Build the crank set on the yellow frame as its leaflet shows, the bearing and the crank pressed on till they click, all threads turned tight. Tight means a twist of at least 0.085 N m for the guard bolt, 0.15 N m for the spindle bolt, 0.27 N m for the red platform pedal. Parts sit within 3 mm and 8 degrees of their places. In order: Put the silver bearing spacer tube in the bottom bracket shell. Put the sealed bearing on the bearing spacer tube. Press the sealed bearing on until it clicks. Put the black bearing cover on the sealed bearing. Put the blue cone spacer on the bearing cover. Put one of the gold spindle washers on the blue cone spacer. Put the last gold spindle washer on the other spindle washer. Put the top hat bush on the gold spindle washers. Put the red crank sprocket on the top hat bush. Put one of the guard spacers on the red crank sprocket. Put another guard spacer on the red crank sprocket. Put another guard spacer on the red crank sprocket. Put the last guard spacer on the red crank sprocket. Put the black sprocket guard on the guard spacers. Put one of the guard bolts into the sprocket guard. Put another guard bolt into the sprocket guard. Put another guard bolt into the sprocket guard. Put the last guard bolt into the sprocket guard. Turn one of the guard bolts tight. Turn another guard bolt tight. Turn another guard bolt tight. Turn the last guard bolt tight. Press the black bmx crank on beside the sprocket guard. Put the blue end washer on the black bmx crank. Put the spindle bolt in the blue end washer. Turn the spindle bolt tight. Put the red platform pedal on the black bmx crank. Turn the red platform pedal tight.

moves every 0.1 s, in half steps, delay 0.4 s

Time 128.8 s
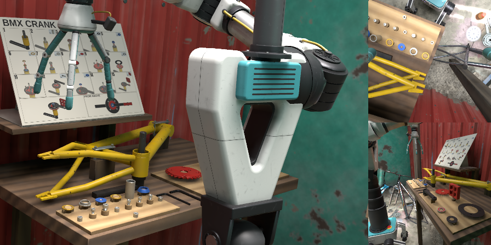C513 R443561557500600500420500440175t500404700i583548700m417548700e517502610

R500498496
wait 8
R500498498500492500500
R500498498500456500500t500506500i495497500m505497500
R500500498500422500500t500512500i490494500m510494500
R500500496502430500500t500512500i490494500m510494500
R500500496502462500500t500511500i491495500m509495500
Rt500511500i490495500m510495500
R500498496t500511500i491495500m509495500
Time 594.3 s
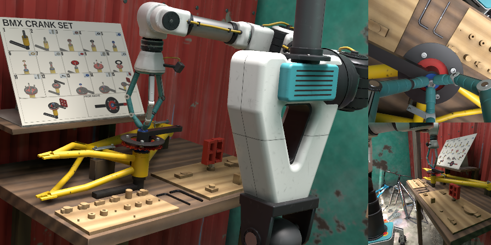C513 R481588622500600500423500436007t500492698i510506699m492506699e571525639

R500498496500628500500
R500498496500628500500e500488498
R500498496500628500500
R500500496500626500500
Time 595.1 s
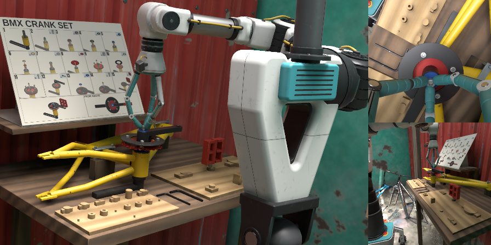C513 R481588621500600500446500584007t500491699i510507699m493505699e571520638

R498500498502628500500e504482498
R498500498502620500500
R500498498502584500500
Rt500508497i486493494
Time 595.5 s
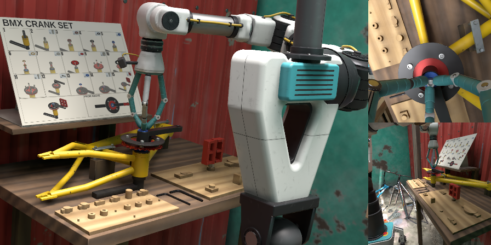C513 R481588621500600500522500597006t500491699i509507699m493504699e571518637

R500498498500512500500
hold
hold
Rt500506498i489495496m511496496
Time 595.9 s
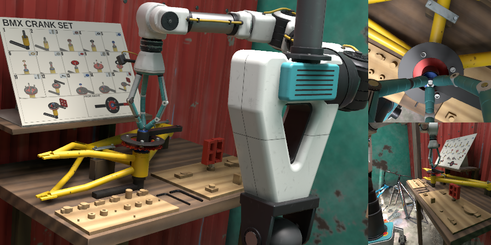C513 R481588621500600500577500564006t500491699i509507699m493505699e571515637

Rt500502500i496498499m504499499
Rt500499500i501500500m499500500
Rt500499500i501501500m499501500
Rt500498500i501501500m499501500
Ri501501500m499501500
Rt500499500
hold
Ri499499500m499501500
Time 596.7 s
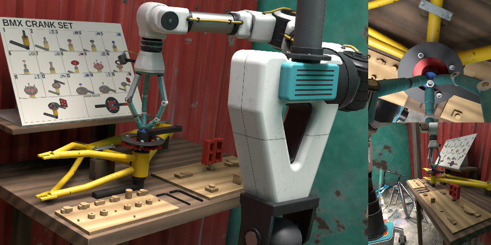C513 R481588621500600500578500563012t500488699i511508699m490506699e571515637

Rt500499500i500499500m498501500
R500496498t500498500i501500500m498501500
R500492498m498501500
R500488498
R500484496
R500482496500496500500
R500480496500476500500
R500478496500454500500
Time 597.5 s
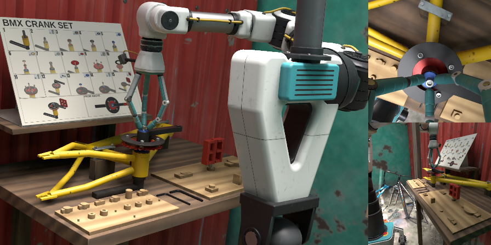C513 R481588621500600500578500563016t500486699i512508699m487508699e571515637

R498478498500428500500
R500478498500412500500
R500482498500402500500e502506502
R500484498500402500500e502506502
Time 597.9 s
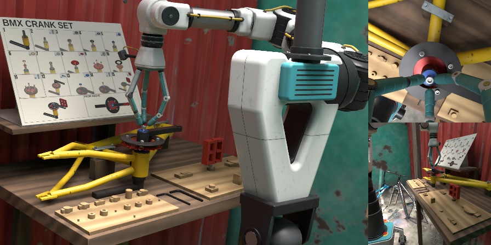C513 R481585621500600500572500569016t500486699i512508699m487508699e571514637

R500490498500412500500e502506502
R500496498500428500500
R500498498500454500500
hold
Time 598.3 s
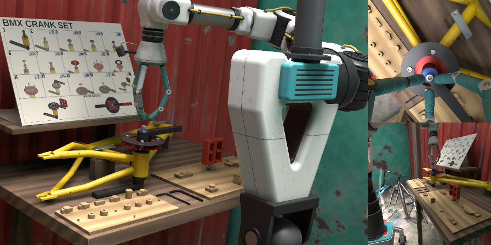C513 R481581621500600500519500598016t500486699i512508699m487508699e571515637

hold
hold
hold
Rt500495502i504502502m496502502
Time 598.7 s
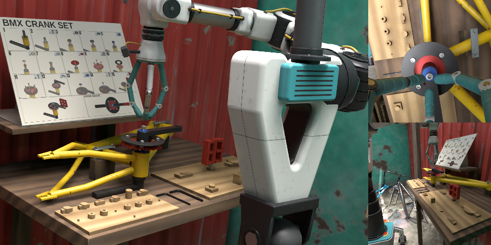C513 R481581621500600500486500599016t500486699i512508699m487508699e571516637

Rt500476506i521512506m480512506
Rt500448506i545526506m455526506
Rt500440499i558533499m442533498
Rt500448493i547527493m453527493
Rt500472494i525514494
hold
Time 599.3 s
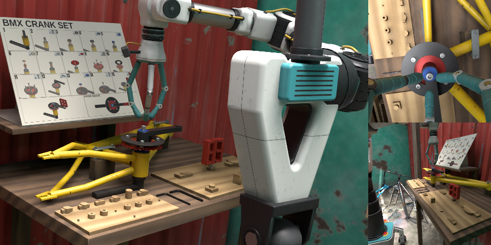C513 R481581621500600500485500599051t500467705i527516704m473516705e571516637

hold
hold
Rt500508500i494496500m507496500
Rt500524505i479488506m522487506
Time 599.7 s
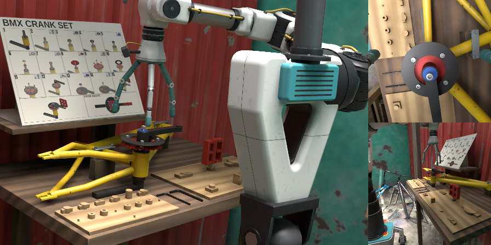C513 R481581621500600500485500599175t500406700i582547700m418547700e571516637

Rt500527506i476486506m525486506
Rt500526503i478488504m522487504
Rt500516500i487492500m514492500
Rt500512499i490495499m510494499
Rt500512498i491495498m509495498
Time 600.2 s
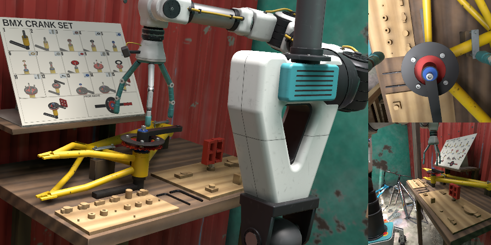C513 R481581621500600500485500599145t500422703i569540703m432539703e571516637

Rt500511497i491495497m509495497
Rt500510496i492495497m508495497
Rt500507498i492495497m508495497
Rt500504499i493496498
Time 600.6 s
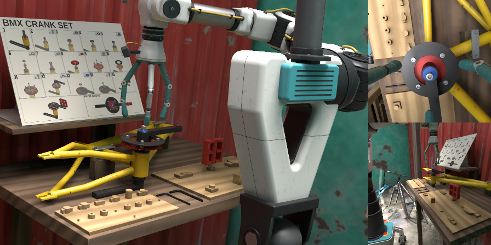C513 R481581621500600500485500599098t500446704i549529705m452528704e571516637

hold
Ri498499499
R500498498500492500500t500501492i499499492m501500492
R500500498500456500500t500506477i495497477m506497477
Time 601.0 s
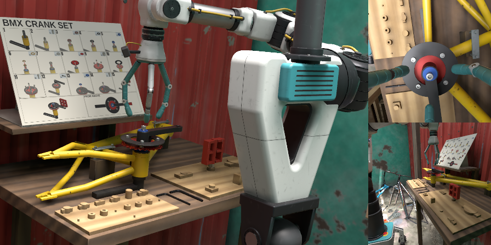C513 R481581621500600500485500599070t500459700i536521700m464520700e571516637

R500502498500414500500t500510470i492495470m508495470
R500502496502384500500t500511479i492496479m508495479
R500500496502374500500t500511491i492495491m508495491e496518502
R500502496502372500500t500510498i492496498m508496498
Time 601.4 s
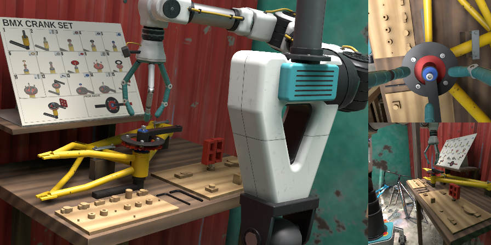C513 R481581621500600500481500598063t500461694i532519694m467519694e571516637

R498502496500372498500t500511499i490494499m510495499
R500504498500372498500t500506497i492495496m508495496e498516502
R500502498500372498500t500501500i499499500m501499500
R500500498500372500500t500502499i498499499m502498499
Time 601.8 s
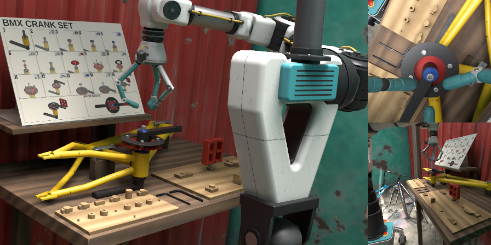C513 R481582621500600500416500555031t500478667i519511668m480511668e571520638

R500502496500372500500t500511495i488493494m512493494
R500504496500372500500t500500501i499500501m501500501e502512502
R500504496500372500500t500502501i497498500m503498500
R500500498500372500500t500495504i506504504m494504504
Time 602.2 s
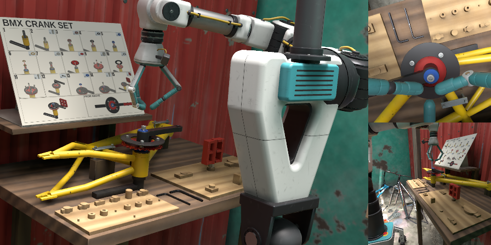C513 R481583621500600500402500478018t500484666i514508666m486508666e570523638

R500502498500372500500i504502502
R498502498500372500500
R498504496500372500500e498510500
R500502496500372500500
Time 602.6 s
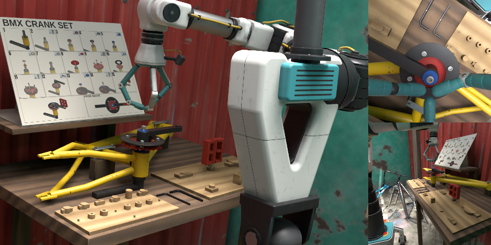C513 R481583621500600500448500414008t500488666i509505665m491505666e570525638

R500502496500372500500
R500502496500372500500
R500502498500372500500
R500502498500372500500e504510502
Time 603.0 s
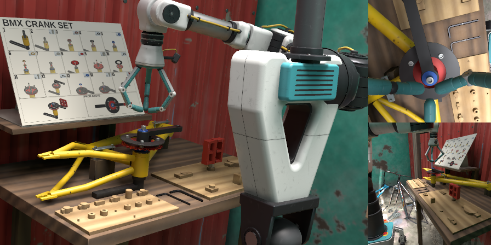C513 R481584621500600500516500401016t500486667i513507667m488507667e569527638

R500502496500372500500
R500502496500372500500
R500502496500378500500
R500508498500416500500
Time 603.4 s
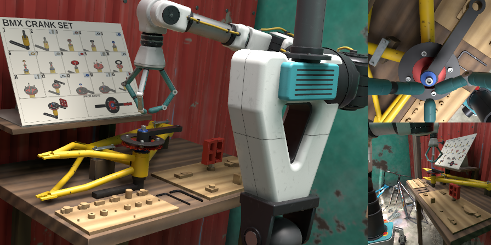C513 R481585621500600500587500451016t500486667i513507667m488507667e569530638

R500514498500458500500
R500520498
R500524496
R500528496e508510502
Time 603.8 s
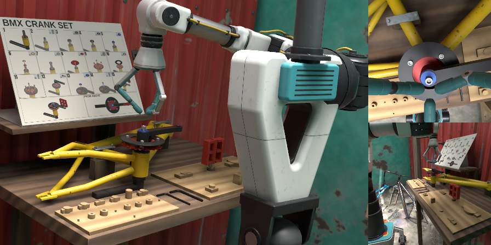C513 R481586621501600500599499517016t500486667i513507667m488507667e569532638

R500528496
R500522498
R500516498
R500510498
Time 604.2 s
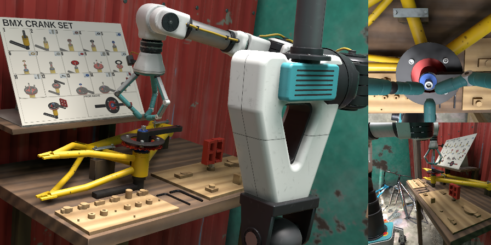C513 R481590621501600500596499527016t500486667i513507667m488507667e569534639

R500508496
hold
hold
hold
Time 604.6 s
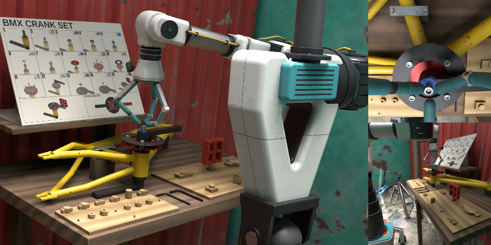C513 R481594621501600500596499527016t500486667i513507667m488507667e569536639

R500498498500502500500t500503500i498499500m502499500
Rt500505500i496498500m504498500
R500498498500504500500t500505500i496498500m504498500
R500498496502512500500t500499500i496498500m504497500
R500498496502550500500t500501499i499500500m500499500
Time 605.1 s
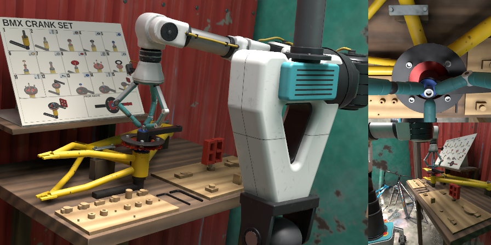C513 R481595621501600500596499527016t500486667i513507667m488507667e569536639

R500498496502592502500t500506497i496498497m504497497
R498498496500620502500
R498500498500630502500t500504499i496497498e504498502
R498500498500632500500t500502499m504497498
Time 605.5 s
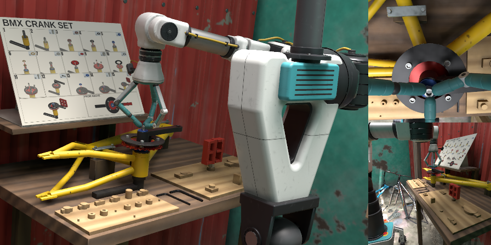C513 R481595621501600500599499515009t500488668i509505668m491506668e569536639

R500500498500634500500t500502499i494498497m505496497
R500500498500634500500i493497497
R500500498500634500500t500503498i492497496m506496496e502498500
R500500498500632500500t500504498m507495496
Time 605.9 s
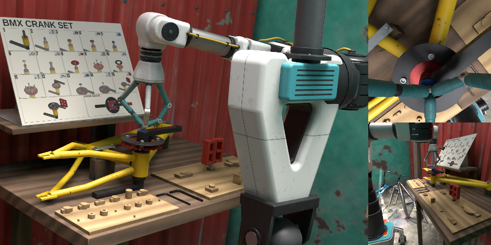C513 R481595621500600500581501442005t500492666i509504667m492506667e570536639

R500500500500632500500t500505497i491496495m508495495
R500500500500634500500
R500500500500634500500t500506496i490496494m510494494e506498502
R500500500500634500500i489495494
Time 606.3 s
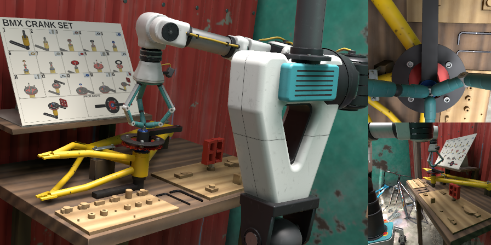C513 R481595621500600501511501401005t500492666i509504667m492505666e570536639

R500500500500634500500t500507496i488495493m511493493
R500500500500634500500
R502500500500634500500t500508496i487494493m512493493e508498502
R502500498500632502500
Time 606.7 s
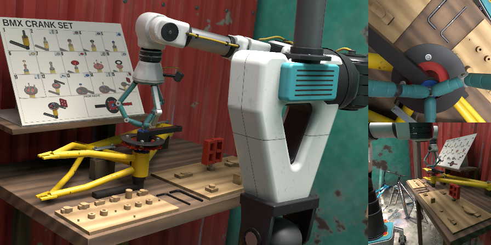C513 R481595621500600501434500425005t500493665i509504666m492506666e570535639

R502500498500632500500
R502500498500634500500
R502500498500634500500e506498502
R502500498500634502500
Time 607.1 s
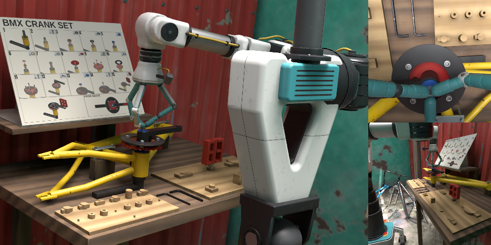C513 R481595621500600501400500499005t500493665i509505666m492506666e570535639

R502500498500632502500
R502500498500632500500e502498500
R502500498500634500500t500507496i486495492
R502500498500634500500
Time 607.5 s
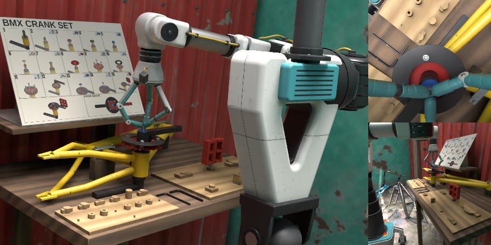C513 R481595621500600501432499574005t500493665i509505667m492506666e570534639

R502500498500634502500e506498502
R502500498500632502500
R502500498500626502500
R500500498500586500500
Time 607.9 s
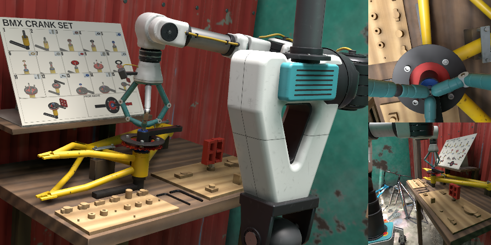C513 R481595621500600501509499600005t500493665i509505667m492506666e570534639

R500500496500544500500
hold
hold
hold
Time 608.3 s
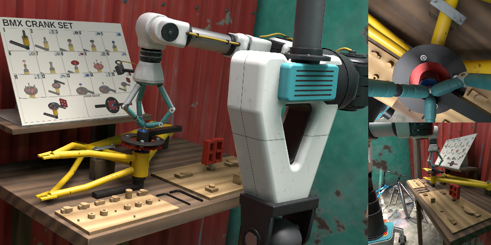C513 R481595621500600500571500571005t500493665i508505667m492506666e570533639

R502500498500496500500t500505497i489496494m510495495
R502500498500488500500t500502499i496499498m503498498
R502500496500450500500t500499500i501500500m500501500
R500500496500406500500t500499500i501501500m499501500e502500500
R500500496502376500500t500498500i502501500m498502500
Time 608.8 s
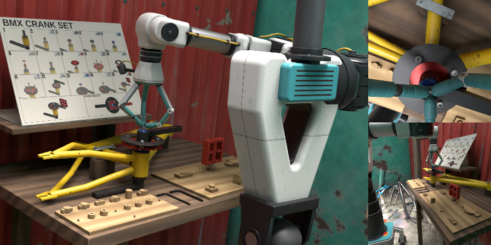C513 R481595621500600500579500562005t500493665i508505667m492506666e570533639

R500500498502366500500t500497500i502501500m497501500
R500500498500366500500t500496500i503501500m498501500
R500500498500366500500i502501500
R500498498500366500500t500498501m499500500e500502500
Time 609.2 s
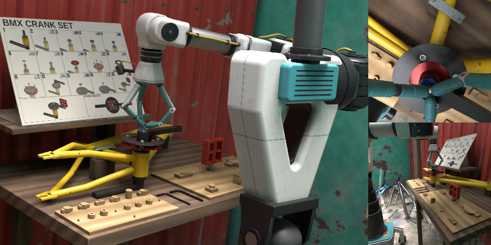C513 R481595621500600500551500586007t500492665i509505667m491506666e570533639

R500496496502366500500i500501501m499500501
R500496498502366500500t500498502i500501501m499500501
R500498498500366500500
R500498498500366498500e500502500
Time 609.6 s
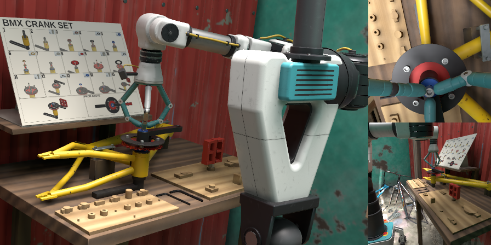C513 R481596621500600500470500595013t500488665i512506667m489507666e570535639

R498498498500366498500
R498496496502366500500
R498498496500366500500
R500498496500366500500e500500500
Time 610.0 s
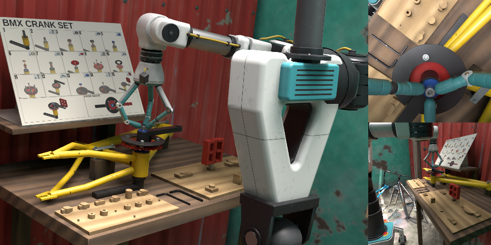C513 R481595621499600500409499541016t500486667i512507667m488507667e570535639

R500498498502366500500
R500498496502366500500
R500498496502366500500
R500498496500366498500
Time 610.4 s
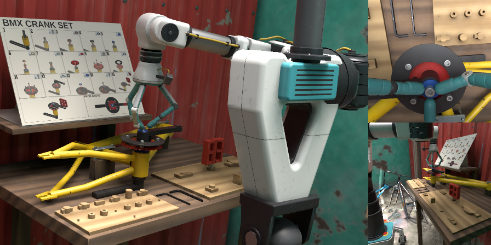C513 R481595621499600500405500469016t500486667i512507667m488507667e570536639

R498498498500366498500e500500500
R500498496500366500500
R500498496500366500500
R500498496502366500500
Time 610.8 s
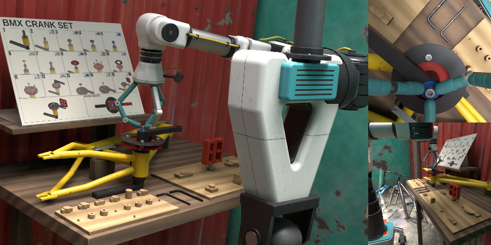C513 R481595621500600500469500405016t500486667i512507667m488507667e570536639

R500498498502366500500e500502500
R500498496500366500500
R500496496500366500500
R500498496500366500500
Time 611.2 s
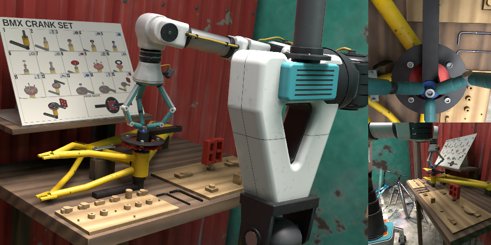C513 R481595621500600500550500414016t500486667i512507667m488507667e569536639

R500498498500374500500e506500502
R500498498500412500500
hold
hold
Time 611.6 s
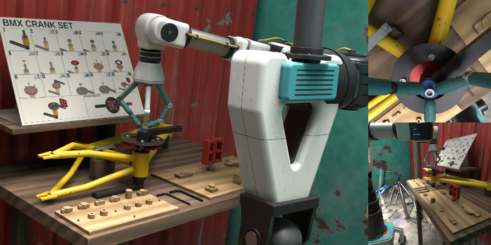C513 R481595621500600500598500480016t500486667i512507667m488507667e569537639

hold
hold
Rt500505500i496497500m504497500
R500498496500502500500
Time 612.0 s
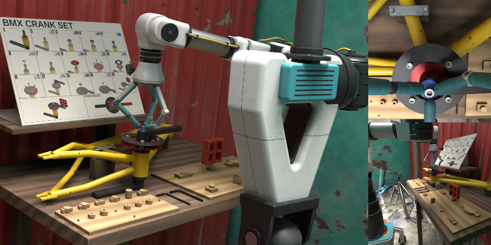C513 R481595621500600500596500528016t500486667i512507667m488507667e570536639

R500498496500504500500t500505500i496497500m504497500
R500498498500512500500t500501499i498499499m502499499
R500500498500550500500t500503497i495498496m505497496
R500500498500592500500
R500500496500620500500i496498498m504497497
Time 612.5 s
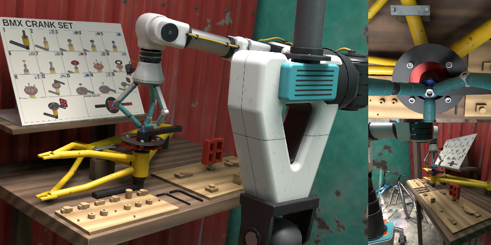C513 R481595621500600500596500528009t500489668i510505668m490506668e570536639

R500500496500630500500t500502500i496498498m504497498e502498500
R498500498500634500500t500502500i495498498m505497498
R498500498500634500500t500502499i494498497m505496497
R500500498500634500500t500503499i494497497m506496497
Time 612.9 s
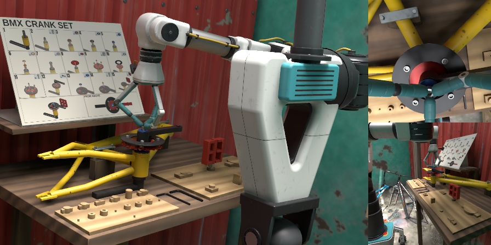C513 R481595621500600500600500501006t500491665i509505666m491506667e570537639

R500500498500634498500t500503498i493496496m507495496e504496502
R500500498500634498500t500504498i492496496
R500500498500634500500t500505497m508495495
R500500500500634500500i491495495m509494495
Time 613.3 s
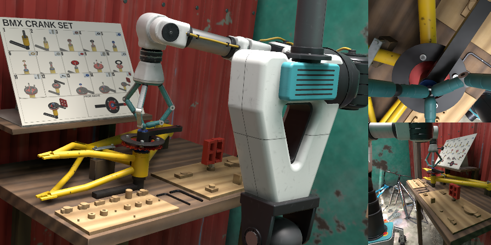C513 R481595621499600500561501421005t500492665i509504666m492505666e570537639

R500500500500634500500e502498500
R500500500500634500500t500507497i489494494m510493494
R502500500500634500500t500507496m511493493
R502500500500634500500i488494493
